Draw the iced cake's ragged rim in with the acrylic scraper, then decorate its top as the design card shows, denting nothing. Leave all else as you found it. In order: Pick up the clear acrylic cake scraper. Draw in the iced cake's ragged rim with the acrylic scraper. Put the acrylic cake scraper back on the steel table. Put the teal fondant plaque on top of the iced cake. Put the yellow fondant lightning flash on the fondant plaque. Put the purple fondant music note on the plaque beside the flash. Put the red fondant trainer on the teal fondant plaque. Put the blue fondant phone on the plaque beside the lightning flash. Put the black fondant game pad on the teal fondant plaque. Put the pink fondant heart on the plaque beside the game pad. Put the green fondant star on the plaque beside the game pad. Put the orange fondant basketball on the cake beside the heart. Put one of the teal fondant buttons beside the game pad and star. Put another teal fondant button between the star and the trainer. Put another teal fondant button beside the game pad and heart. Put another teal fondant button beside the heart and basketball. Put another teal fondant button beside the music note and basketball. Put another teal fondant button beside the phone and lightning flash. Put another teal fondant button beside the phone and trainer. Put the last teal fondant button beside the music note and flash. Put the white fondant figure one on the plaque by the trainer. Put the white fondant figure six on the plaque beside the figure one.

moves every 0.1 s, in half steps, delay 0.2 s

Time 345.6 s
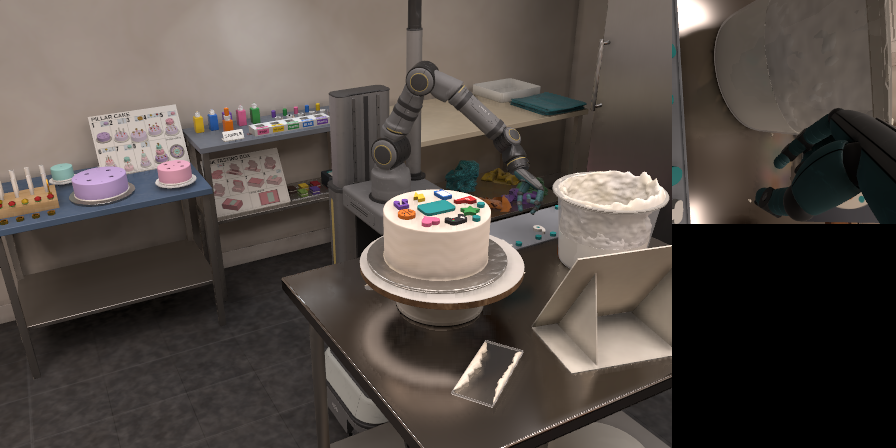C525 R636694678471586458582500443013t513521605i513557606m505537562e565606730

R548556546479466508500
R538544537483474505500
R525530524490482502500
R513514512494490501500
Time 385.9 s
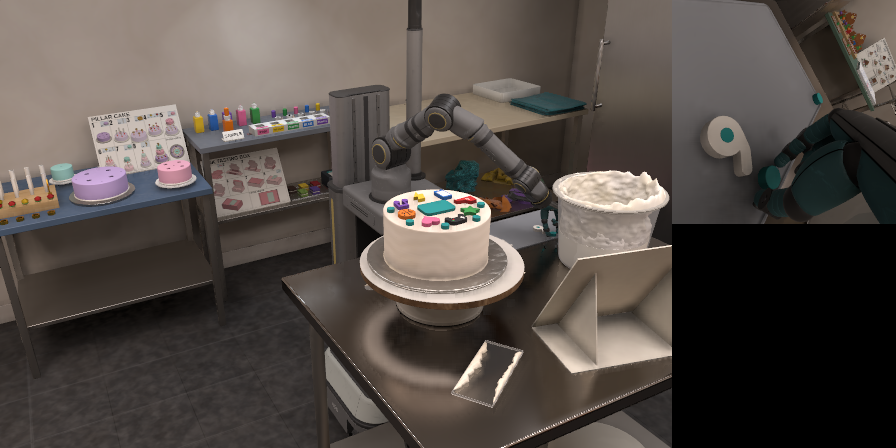C525 R662720693509598483589500546015t513520605i513559606m505536563e576626705

Rt500505499i500495499
Rt500507500i500493500
hold
Rt500504500i500495500
R500498498t500502499
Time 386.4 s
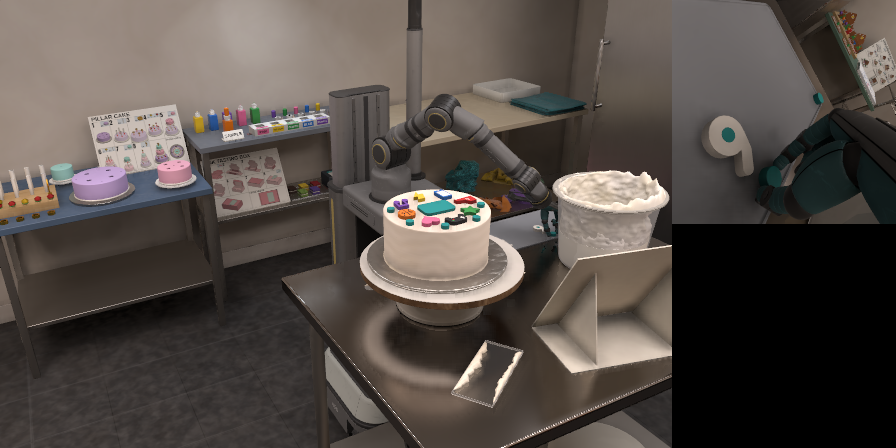C525 R662720693509598483589500546009t513524605i513554606m505536563e576626705

R500492498t500506498i500493498m500500499
R498482498t501510496i502489496m500500497
R498468500t501512497i502489496
R498458500i502489496m500500497
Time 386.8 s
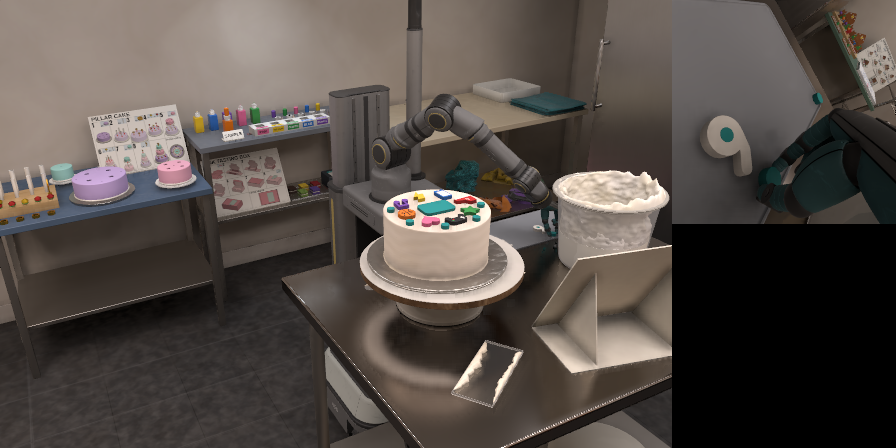C525 R662719693509598483589500546007t513525605i513552606m505536562e576626705

R500448500t501512497m500500497
R500446498
R498460498m500500497
hold
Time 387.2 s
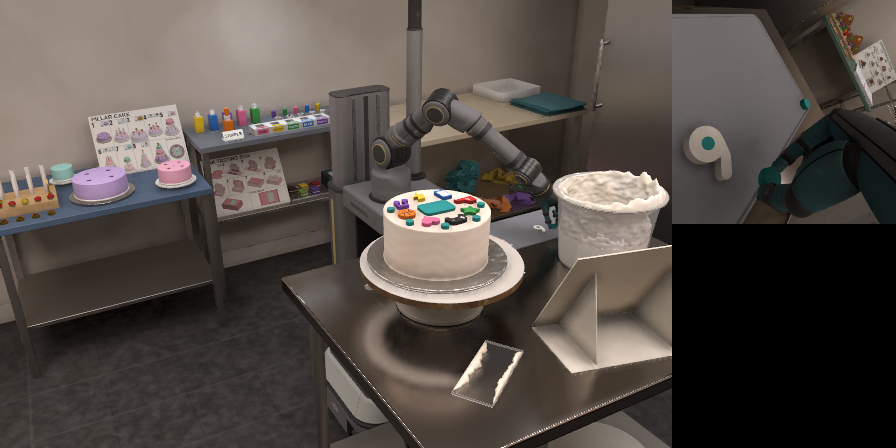C525 R662712693509598483589500547006t513525605i513552605m505537558e574622707

R498494498
Rm500500498
hold
R496498499
R480488492500502500500m500501498
R460474481
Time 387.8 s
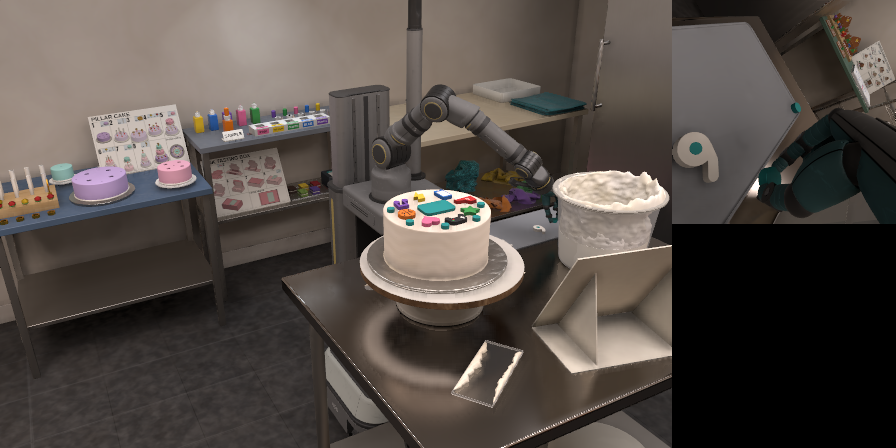C525 R662708693509598483589500547007t513525605i513552605m506537555e573620709

R433454468500506500500
R413442460500506500500e434450527
R395430453500510500500
R384424449500510500500
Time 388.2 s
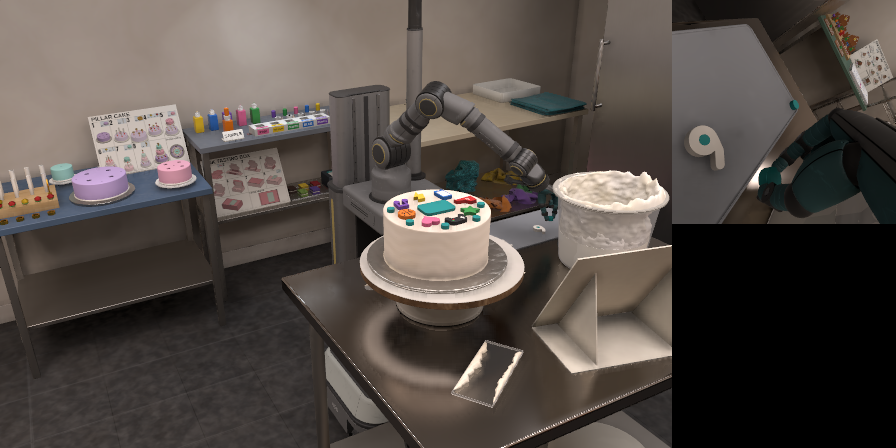C525 R656705691509598483589500545007t513525605i513552605m506538553e568616710

R379420446502510502500
R377420447502510502500
R377420447502510502500
R377420447500510502500
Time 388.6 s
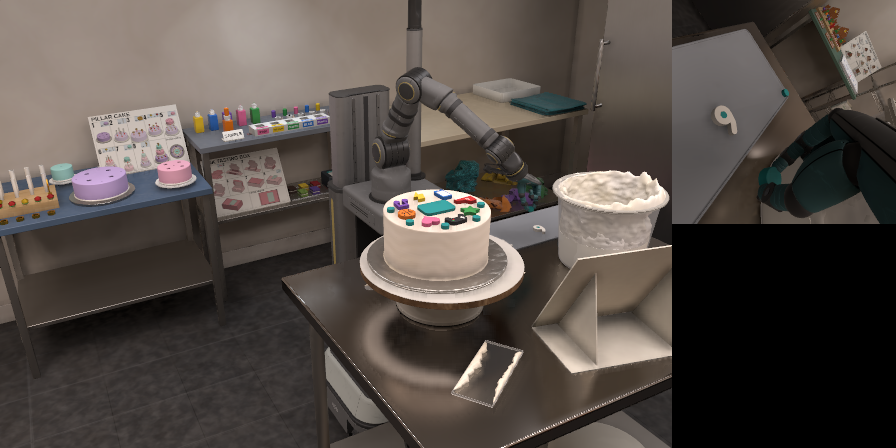C525 R637692682508598482592500540007t513525605i513552605m506538553e555607718

R377420445500510502500
R377420445500510502500
R377420445500510500500
R377420445500510500500
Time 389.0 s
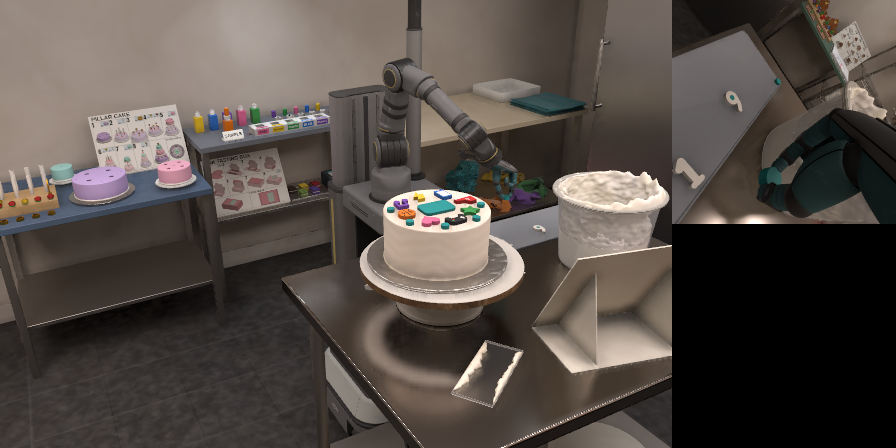C525 R615678673507598482594500534007t513525605i513552605m506538553e547602730

R377420445502510502500
R377418445502512502500
R377420443502512502500
R378422440500510502500
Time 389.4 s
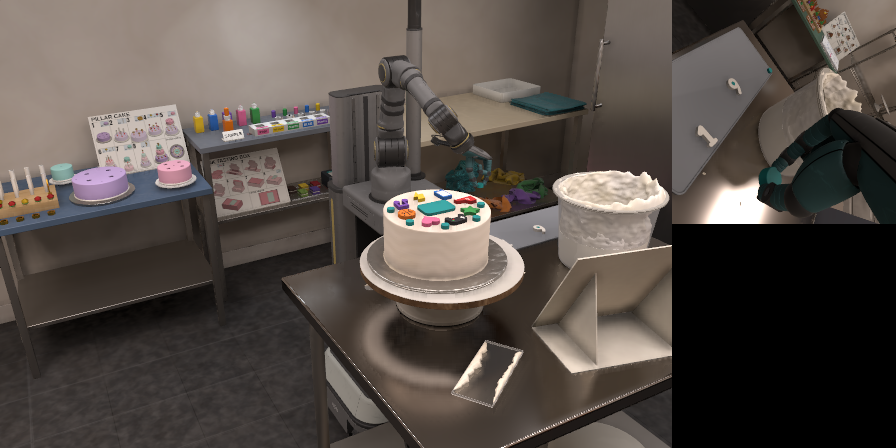C525 R594664664506598481596500528007t513525605i513552605m506538553e544601735

R381428434500510502500
R387440422500510500500
R403466411500510500500
R422494405500508500500
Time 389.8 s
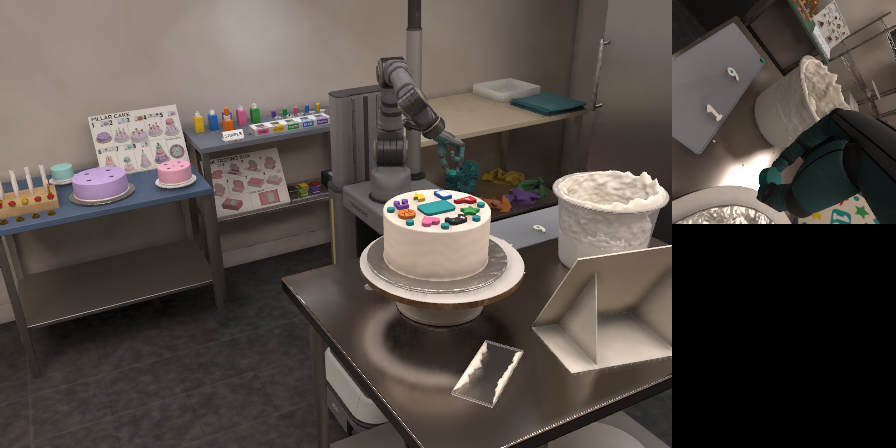C525 R572650654504598481598500522007t513525605i513552605m506538553e542601732

R448526421
R469546445
R486550472
R496542489
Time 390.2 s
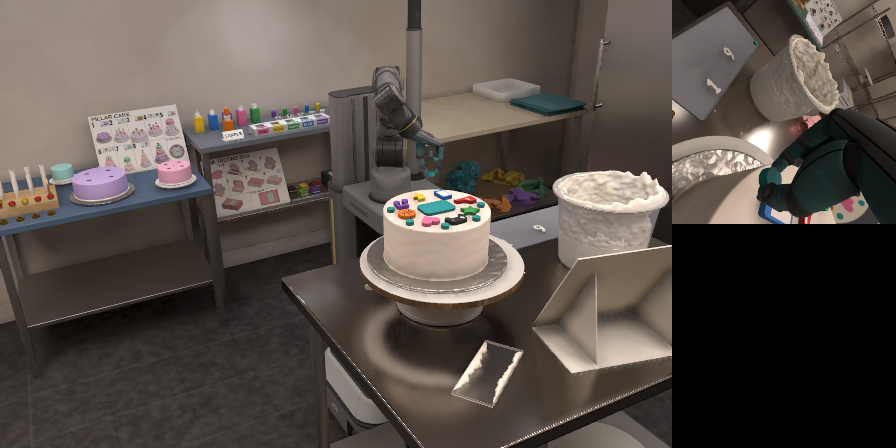C525 R557647639503598482599500517007t513525605i513552605m506538553e537606718

R499526496
hold
hold
hold
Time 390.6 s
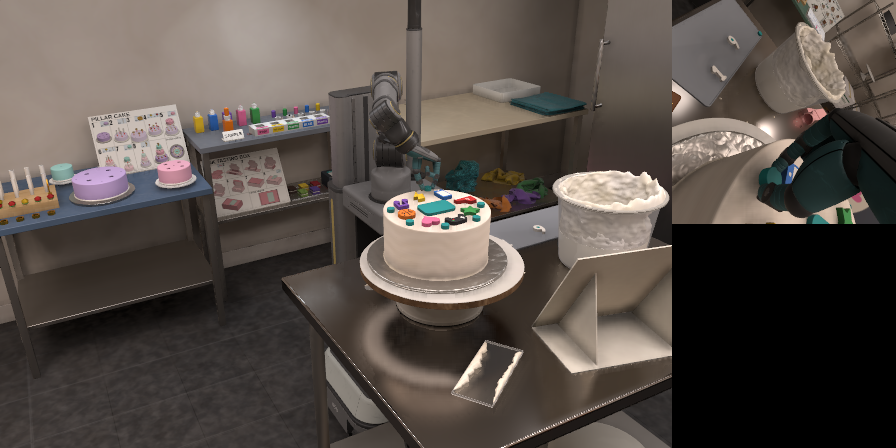C525 R556655635503598481599500517007t513525605i513552605m506538553e536607714

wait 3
R502500500
hold
hold
Rt501506499i501495499
Rt500499500i500499500
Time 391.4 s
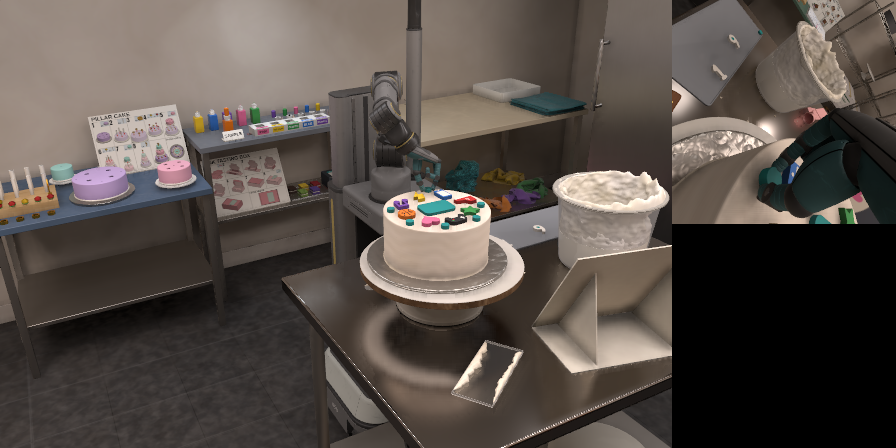C525 R556655635503598481599500516007t513525605i513552605m506538553e536607714

Ri500501500
Rt500498500i500501500
Rt500498500i500502500
Rt500498500i500503500
Rt500497500
Rt500499500i499503500m500499504
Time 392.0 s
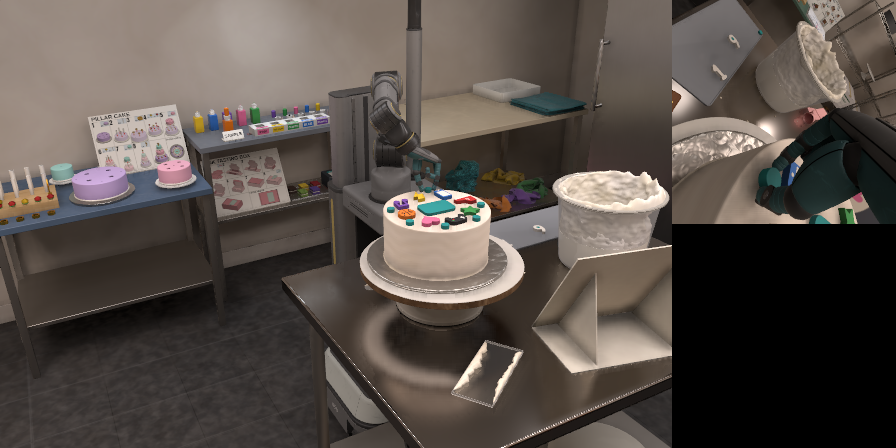C525 R556655635503598481599500516011t513522605i513554606m506538553e536607715

Rm500499506
Rm500499507
R500490500m500498504
R500474502m500499503
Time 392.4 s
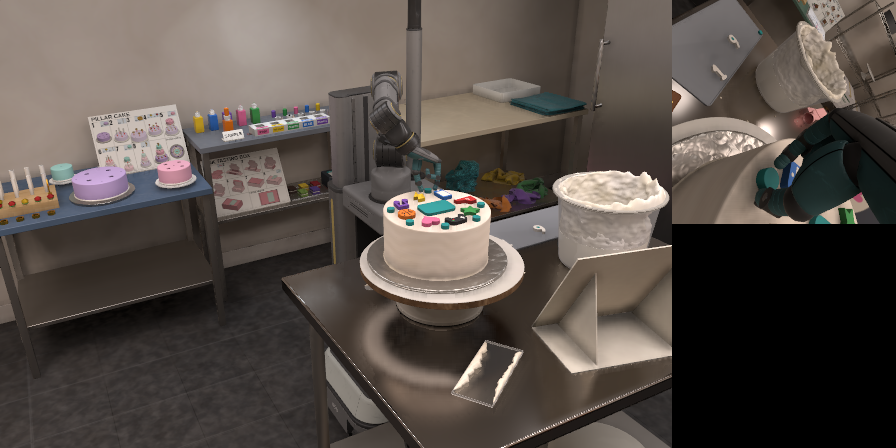C525 R556655635503598481599500516014t513521605i513557606m506536557e536607715

R513456512502502502500m500500502
R534446530506502501500
R563456553511504502500
R586480575517506503500m500501501
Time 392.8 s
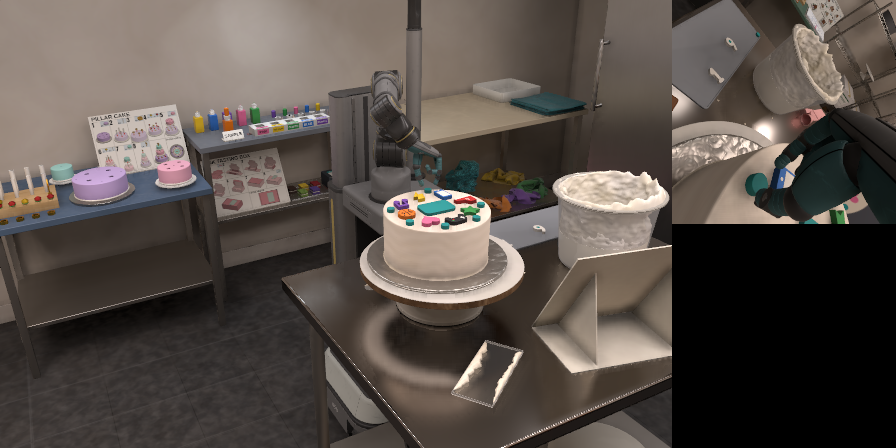C525 R557650637503598482599500516013t513521605i513558606m506535561e537607715

R589520591523508504500
R578558595525508503500
R559590592527508501500
R546608589527508501500
